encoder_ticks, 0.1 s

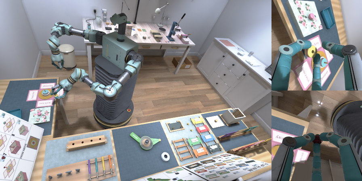R joints 90 63 -87 116 129 -113 -45, 429 -324 109, 0 0 -100, -71 70 0, 14, tips 0 -13 147, 14 8 146, -14 8 146. L joints 76 13 -84 100 52 -92 -79, 627 -63 121, 78 -23 -58, 56 -17 81, 28, tips 0 22 147, 19 -11 147, -19 -11 147. Torso joints 307. Base. Camera 872 694 987, -62 -31 -72, -61 77 19
3075,2761,1057,3368,3510,758,1541,14,0,-13,147,14,8,146,-14,8,146,2909,2193,1088,3191,2639,1005,1153,28,0,22,147,19,-11,147,-19,-11,147,307,0,0,2048

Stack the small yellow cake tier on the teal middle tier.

3076,2760,1057,3368,3510,758,1541,0,0,-5,143,3,3,140,-2,2,140,2925,2093,1074,3046,2618,1180,1000,13,0,21,146,12,-10,144,-12,-10,144,307,0,0,2048
